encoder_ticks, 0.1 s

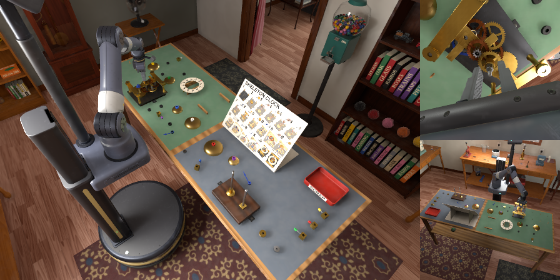R joints -50 51 66 0 62 77, 413 423 140, 0 0 -100, -45 -89 0, 28. Torso joints 577. Base. Camera -60 -873 1099, 39 51 -77, 79 -61 -1
1479,2633,2803,2049,2757,2923,28,577,0,0,2048

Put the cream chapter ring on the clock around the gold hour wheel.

1499,2608,2776,2049,2810,2954,43,576,0,0,2048
